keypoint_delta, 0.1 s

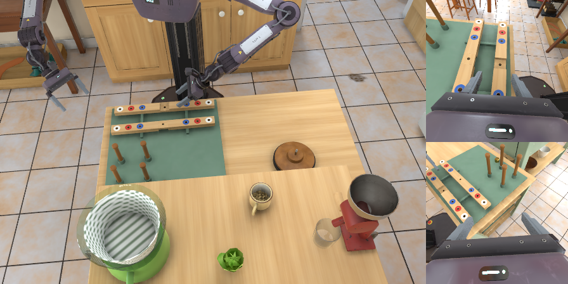R -595 1078 981, 55 71 -45, -58 -6 -81, 110. L -184 1174 1065, -75 65 -7, -9 1 100, 66. Camera 1268, -3 82 58, 100 3 0

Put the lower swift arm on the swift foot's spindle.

R500500500 L503507502501500504499501504
